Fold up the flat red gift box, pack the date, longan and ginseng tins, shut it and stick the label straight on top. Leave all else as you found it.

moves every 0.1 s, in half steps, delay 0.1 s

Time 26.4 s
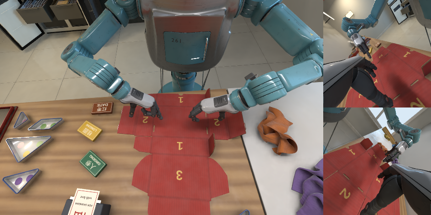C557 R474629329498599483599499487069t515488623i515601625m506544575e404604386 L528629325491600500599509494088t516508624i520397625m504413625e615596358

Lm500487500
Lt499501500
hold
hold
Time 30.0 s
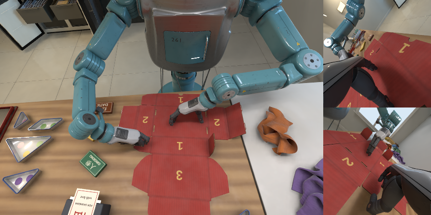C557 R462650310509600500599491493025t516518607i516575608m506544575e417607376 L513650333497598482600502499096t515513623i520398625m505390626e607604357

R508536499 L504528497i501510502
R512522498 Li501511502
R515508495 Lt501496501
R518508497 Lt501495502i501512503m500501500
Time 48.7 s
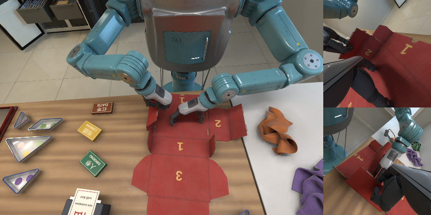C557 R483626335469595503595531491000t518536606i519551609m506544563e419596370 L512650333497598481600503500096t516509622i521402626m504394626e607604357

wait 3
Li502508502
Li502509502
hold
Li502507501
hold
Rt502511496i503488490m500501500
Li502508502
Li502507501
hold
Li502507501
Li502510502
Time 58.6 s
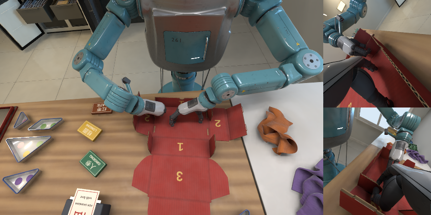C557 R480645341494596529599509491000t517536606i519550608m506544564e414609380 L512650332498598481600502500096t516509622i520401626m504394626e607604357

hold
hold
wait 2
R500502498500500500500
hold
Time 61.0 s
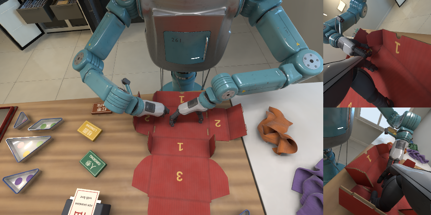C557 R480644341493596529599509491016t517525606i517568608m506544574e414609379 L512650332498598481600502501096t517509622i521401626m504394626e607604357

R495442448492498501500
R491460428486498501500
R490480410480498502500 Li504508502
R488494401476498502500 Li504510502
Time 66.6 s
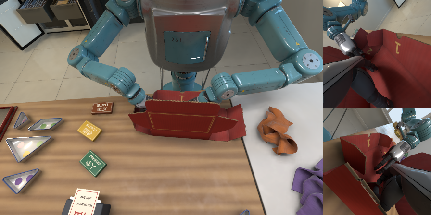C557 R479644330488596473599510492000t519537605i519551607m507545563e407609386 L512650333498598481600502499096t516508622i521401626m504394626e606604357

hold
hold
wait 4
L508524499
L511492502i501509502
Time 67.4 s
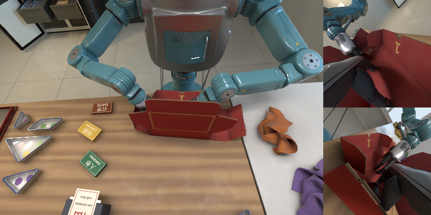C557 R479644330488596473599510492000t519537605i519551607m507545563e407609386 L512650333498598481600502499096t516508622i520400626m504394626e606604357

L514454508503498493500
L523422514508500497500t499502501
L534414520512502498500t497503501i500490498
L547420524514504499500t496503501i500486497
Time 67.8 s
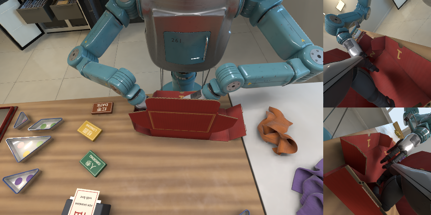C557 R479644330488596473599510492000t519537605i519551607m507545563e407610386 L516639336500599485600500499093t518510623i522409628m504394626e609600356

L554426527516504499500t498502500i500487497
L556428528518504501500t499501500
L551434525516502501500
L531460515510502500500
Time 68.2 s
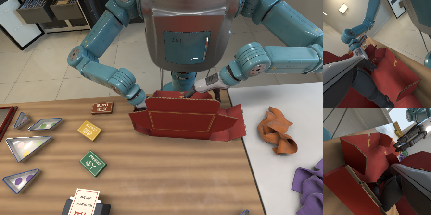C557 R479644330488596473599510492000t519537605i519551607m507545563e407609386 L527623342500600496600500497096t516512623i522395625m504394626e617592359

L511486506
hold
hold
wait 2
L498504498
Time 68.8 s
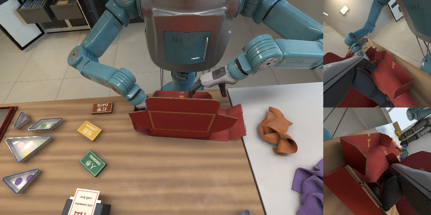C557 R479645330488596473599510492000t519537605i519551607m507545563e407609386 L530619344500600499600500496096t516512623i522395624m504394626e620590360

hold
Rt500514492
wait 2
Lt505497501i500497499
Lt533476502i501492497m500492498
Lt557446489i503476487m500481495
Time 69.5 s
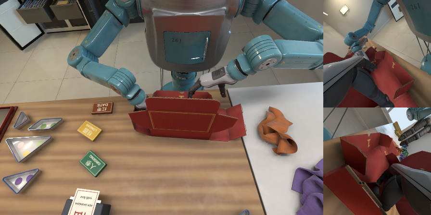C557 R479645330488596473599510492000t519537605i519551607m507545563e407609386 L530620344500600499600500496096t518511624i522393624m504393626e620590360

Lt554419469i504469478m500467487
Lt518410453i504471476m500463480
Lt487430459i503484485m500478487
Li501493492m500488490
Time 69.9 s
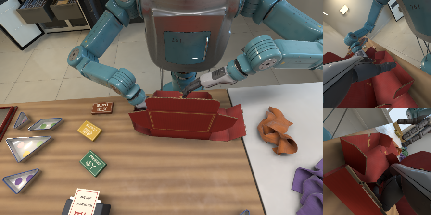C557 R479645330488596473599510492000t519537605i519551607m507545563e407609386 L530620344500600499600500496049t577423591i526361602m504356611e620590360

Lt491487490i500501500m500497497
Lt495497500i499517511m500508505
Lt502502501i497541515m501532514
Lt502504504i497547507m501554510
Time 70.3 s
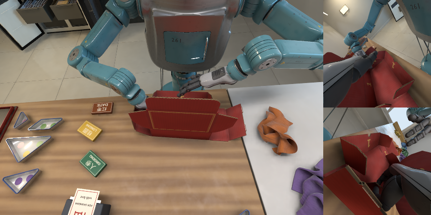C557 R479645330488596473599510492000t519537605i519551607m507545563e407609386 L530620344500600499600500496027t561399575i526362602m504352607e620590360

Lt504505504i498541498m501551499
Li499523494m500533494
Lt502502501
Lt501501500i500505497m500506497
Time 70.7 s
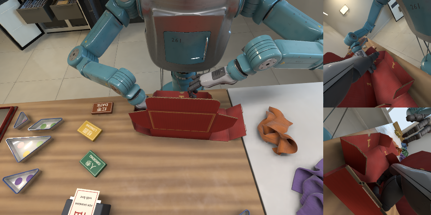C557 R479645330488596473599510492000t519537605i519551607m507545563e407609386 L530620344500600499600500496000t563403580i523414608m505410614e620590360

Li500503498m500503498
L514506510503500495500
L536516528509502484500e518488511
L555524543514502477500
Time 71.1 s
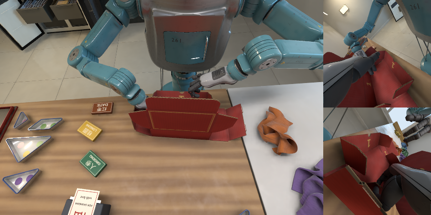C557 R479645330488596473599510492000t519537605i519551607m507545563e407609386 L531620344501600500600499496000t564404580i523419605m505416611e620590361

Rt499514493 L560526548514502475500
L560528548514504475500
L560526548516504475500
L547528532513502479500
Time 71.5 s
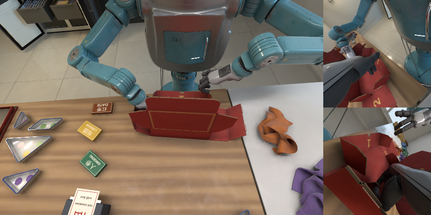C557 R479645330488596473599510492000t519537605i519551607m507545563e407609386 L544625355518598509598483493000t564404580i523420605m505416611e626588365

L521528506
L502524479498502498500
L495514462488504500500
L493506452478506502500
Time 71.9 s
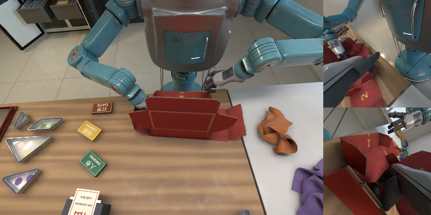C557 R479645330488596473599510492000t519537605i519551607m507545563e407609386 L550631357526596513596475491000t564404580i523420605m505416611e628589366

L492506445470508503500
L494510442468510504500
L494516442468514504500
L494520446468518502500
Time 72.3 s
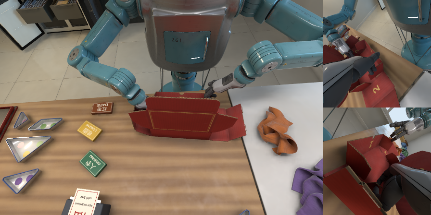C557 R479645330488596473599510492000t519537606i519551607m507545563e407609386 L549632346525597493596475490000t564404580i523420605m505417611e626590366

L496520454470520503500m500499501e502502502
L497516460474520505500
L497514462478520504500
L496514464484518501500
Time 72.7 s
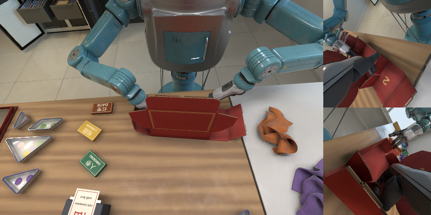C557 R479645330488596473599510492000t519537606i519551607m507545563e407610386 L547635335519593470595475482000t564404580i523420605m505416611e627591366

L496516468490514500500
L498518476496510501500
L497520486498506500500i500499500
L495520495498504498500m500500499
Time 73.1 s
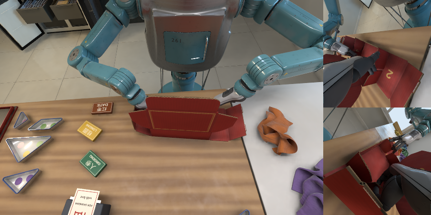C557 R479645330488596473599510492000t519537606i519551607m507545563e407610386 L547638328514591461593475474000t566404579i523420605m505416612e626592366

L491520497500504498500
L489520498t498499501
Li502498501m499498502
L498518498t496498500m499497503
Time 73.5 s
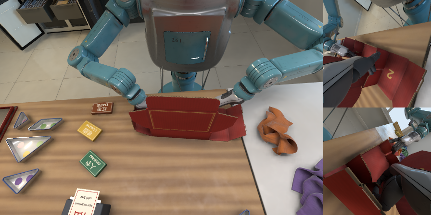C557 R479645330488596473599510492000t519537606i519551607m507545563e407610386 L545639327510591460593476471000t567406580i522421604m506418609e625593365

Lt497498499i502498502m498497504
hold
Lt495497498i503498502m498497504
Lt494496498m498498504
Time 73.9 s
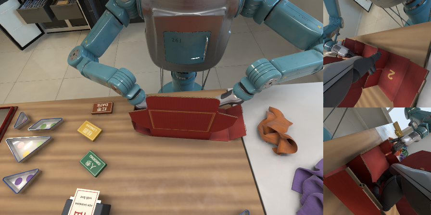C557 R479645330488596473599510492000t519537606i519551607m507545563e407610386 L544639328509591460593477470000t567407581i522420605m505416610e625593365

Lt494495497m498498504
Li504498501
Lt493494497m498499504
R499502496500500500500 Lt492494497i504497501
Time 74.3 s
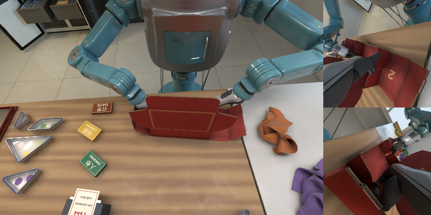C557 R479645330488596473599510492000t519537606i519551607m507545563e407610386 L544638328509591459593477470000t567407581i522420605m505415610e625593365

Lt491493497
R500502498 Lt490493496
Li504497501m498500503
Rt499511494i503488492 Lm498501503
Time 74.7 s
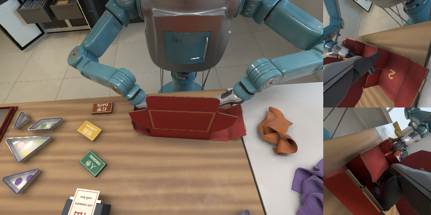C557 R479645330488596473599510492000t518537606i519551607m507545563e407610386 L544638327509591459593477470000t567406580i523420605m505414611e626593365

Rt499504498i501495497 Lt489493496
Rt500499500i500501500 L502520500503496491500t488493496
L502520502m499502502
Rt501498500i500502500 Lt489493497m500503501
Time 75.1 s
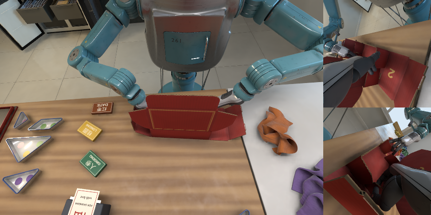C557 R479645330488596473599510492000t518536606i519552608m507545563e407610386 L544639327509591459592477469000t566405579i523420605m503413613e626594365

Rt500497500i499503500 Lt489493498m500504500
Rt500494500i499507500m500500501 Lt488493498i503497501
Rt499491501i498512500m500499505 Lm501505500
Rt499491501i499510500m500498507 Lm501504500
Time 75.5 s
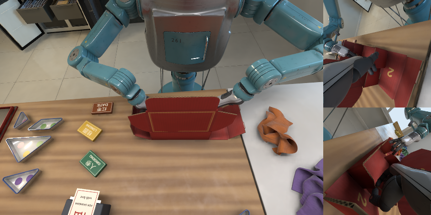C557 R479645330488596473599510492004t518532606i519557608m507545564e407610386 L544639327509591459593477470000t562402578i524420605m504415613e625594365

Rt499495500m500498508 Lm501504500
Rt500500499m500500506 Lt492497500m500503499
Rt500504499
Rm500501502 Lt493498500i502496501m500502500
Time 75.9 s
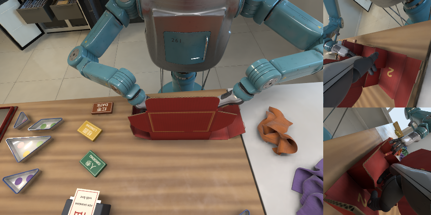C557 R479645330488596473599510492013t518526606i518565608m507543572e407610386 L544639327509591459593477470000t561402578i524420605m505417611e625594365

R500500498t500502500
R498496498 Lt495499500
R498476502502500500500 Lt496499500m500501501
R499450508 Lt497499500i501496501m500500501
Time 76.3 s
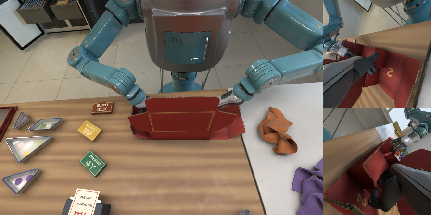C557 R479644330488596473599510492010t518529606i518565608m507544574e407610386 L544639327509591459593477470000t561402579i524420605m505417611e625594365

R500432512506500497500
R497426515511502494500
R494420513515502491500
R494416511516502489500 Lt498499500m500499501
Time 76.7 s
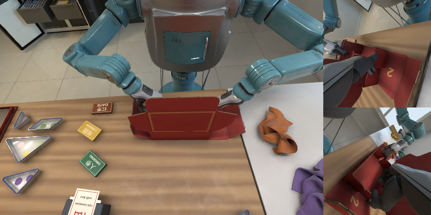C557 R478629333491597478599507492010t518529606i518565608m507544574e406604384 L544639327510591459593477470000t560403579i523419605m505417611e625594365

R494416511518502489500
R494420513518502489500 Lt499500501
R497448509513502492500 Lt500500501
R498480502 Lt501500501
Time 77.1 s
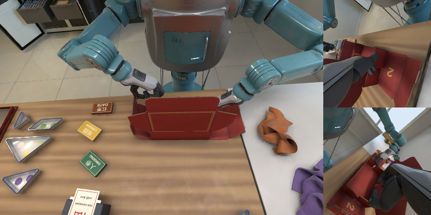C557 R477612337499600490600500491010t518529606i518565608m507544574e406597381 L544639327510591459593477471000t561403580i523419605m505417611e625594365

R500498498502500500500 Lt502501500i502498500m500499502
hold
Lt502501500
Rt500498503i499503505 Lt502501500i501498501
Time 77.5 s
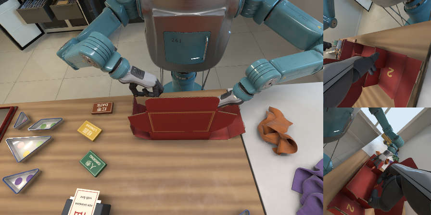C557 R477611337500600492600500490010t518529606i518565608m507544574e406596380 L544639327510591459593477471000t563404580i524419605m505416611e625594365

Rt500488513i497515514 Lm500499501
Rt501477518i497530517
Rt499465514i499534511
Rt499473506i501522503m500500501
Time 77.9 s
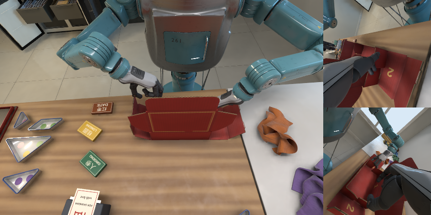C557 R477611337499600492600500490037t518513621i514587624m507544574e406596380 L544639327510591459593477471000t564404580i523419605m505416611e625594365

Rt498482500i501510499 Li501499501
Rt498492498i500504499
Ri500503499 Li500499501
Rt499498499 L502516502
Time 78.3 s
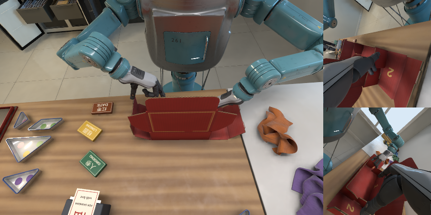C557 R477611337499600492600500490069t516489624i515605624m507544574e406596380 L544639327510591459593477471000t564404580i523420605m505416611e625594365

R498502498t499505501i500498501
R483506495499498496500t500511501i500493501
R466510494500498490500t500516501i500488501
R456512494499498486500t500513500i500488500
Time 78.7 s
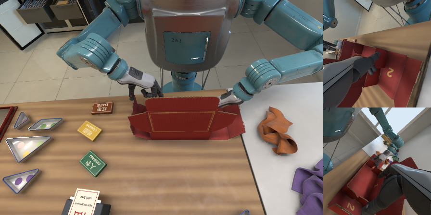C557 R475611336502600491600498491060t515496624i515599625m507544574e405597381 L544639327510591459593477471000t564404580i523420605m504416611e625594365

R454512492499496486500t500511500i500488500
R454512492500496488500t500512500i500488500
R454512492500496488500t500515500i500487500
R454512494500498488500t500513500i500488500
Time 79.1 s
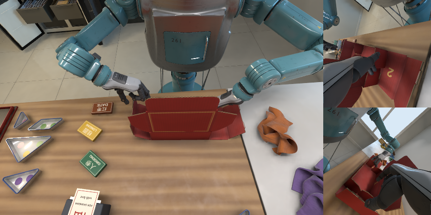C557 R466614335512599491599488494037t515511624i515584625m507544574e400600388 L544639327510591459593477471000t564404580i523420605m504416611e625594365

R454514494500498488500t500510500i500488500
R454512492500496488500t500499500i500498500e483502528
R456512492499496486500t500508498i501490498m500500498 Lm501499501
R456514494499496486500t500501500i500496500m499500500
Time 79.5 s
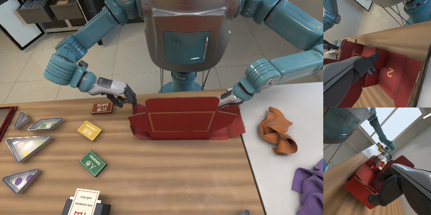C557 R456616334522597491597478496023t515520625i515573625m507544574e396601395 L544639327510591459593477471000t564404580i523420605m504416611e625594365

R454516494500498488500t500503500
R460520493499498486500t500503500i500497500
R466524494499498484500t501515497i501486497m500500497 Li501498500
R473528497501498484500t500501500i500499500m501500500
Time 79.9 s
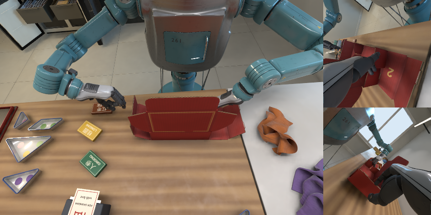C557 R447620333534594491594466498011t516527624i516565625m506544574e394604400 L544639327510591459593477471000t564404580i523420605m505416611e625594365

R478532500501500486500i499504501m500500501
R486538499499500486500m500500502 Lm501499502
R492544499499500486500
R502546500500500490500
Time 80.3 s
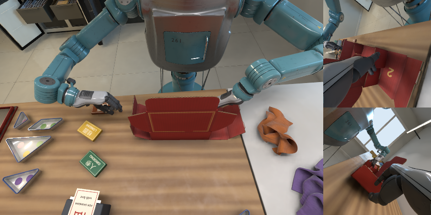C557 R444626333543590491590457499015t515526624i515568625m506544574e395607402 L544639327510591459593477471000t564404580i523419605m505416611e625594365

R508544499501500494500 Li501499501
R514542497
R516544497500500498500
R514544499500500498500
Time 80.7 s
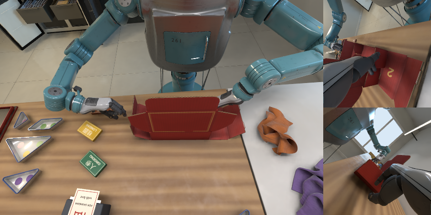C557 R446635333547588491588453499016t515525624i515568626m506544574e396612403 L544639327510591459593477471000t564404580i523419605m505416611e625594365

R516542499500500498500e507514503
R524528498501500494500
R530512499501500492500 Lm501498501
R528498497500500488500
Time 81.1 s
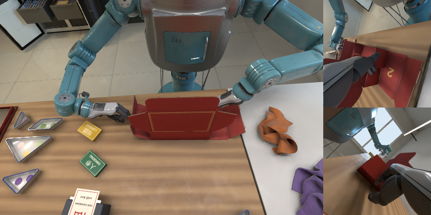C557 R452642333551586491586449499016t515525624i515568626m506544574e399616403 L544639327510591459593477471000t564404580i523420605m505416611e625594365

R524490498499500484500
R520488498500500478500
R522488498499500474500
R530476499501500471500 Li500499501
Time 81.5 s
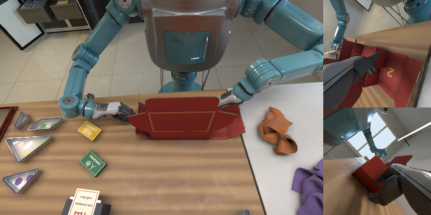C557 R456640333561578491579438499015t515525624i515568625m506544574e400619403 L544639327510591459593477471000t564404580i523420605m505416611e625594365

R538462497501500473500i500501500
R550468497499500484500
R560484497500500498500i500502500e507506495
R557494498501500514500i499503500e498492490
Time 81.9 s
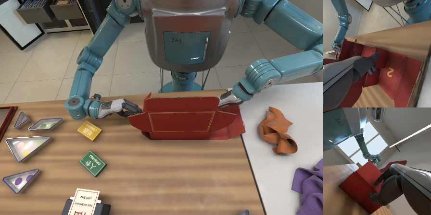C557 R466633333572569491569427499015t515525624i516567625m506544574e404623403 L544639327510591459593477471000t564404580i523420605m505416611e625594365

R544498498501502526500e494480487
R536504499500500533500e493476483 Li501499500m500499501
R530508499500500535500i499503500
R524512498502500534500 Lm500500501
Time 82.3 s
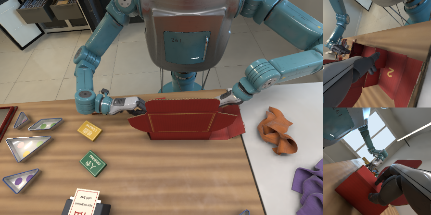C557 R474633333558581491581442499016t515525624i515569625m506544574e403619400 L544639327510591459593477471000t564404580i523420605m505415611e625594365

R516514499502500534500
R510518498501500530500i500500501 Lm501501501
R506520497500500524500 Lm501502501
R502522498499500518500i501499501
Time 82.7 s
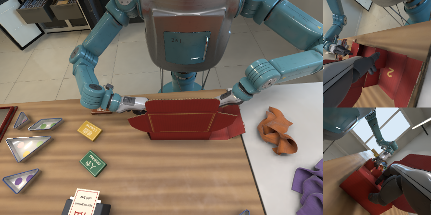C557 R476636333538592491592462498017t515525624i514571625m506544574e403615395 L544639327510591459593477471000t564404580i523420605m505415611e625594365

R500522498500500512500i501498500 Li501498501
R500516498i501497500
Ri500496499 Lm500501501
Ri500495499
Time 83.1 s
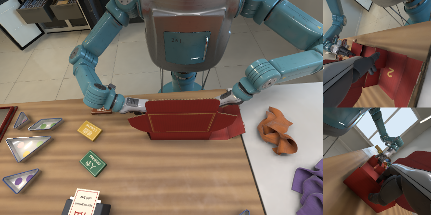C557 R476639332531595491595468498017t515525624i515572626m506543574e403614394 L544639327510591459593477471000t564404580i523420605m505416611e625594365

Li501497501
R498506498t500501500i500497500
Rt500504500i500499500
R495504497500500498500 Lm500502501
R495506497501500494500t500504500
R493506497501500492500t500503500
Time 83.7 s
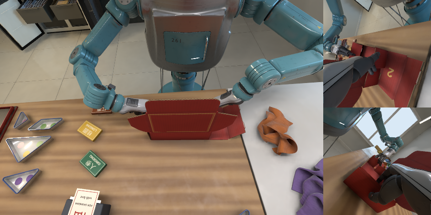C557 R476639332533594491594467498014t515529624i515572626m506543574e403614394 L544639327510591459593477471000t564404580i523420605m505416611e625594365

R496506499501500492500t500503500
R496506499501500494500t500503500 Li501497500
Rt500503500
R495506497t500500499i501496499
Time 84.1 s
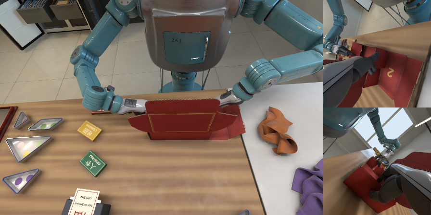C557 R476639333537592491593463499012t515531624i515573626m506544574e403615395 L544639327510591459593477471000t564404580i523420605m505416611e625594365

Rt500504498i501490498m500500499 Lm500501500
Rm500500497
Rt500504499 Li501498501
Ri501491499m500500497 Lm499501501
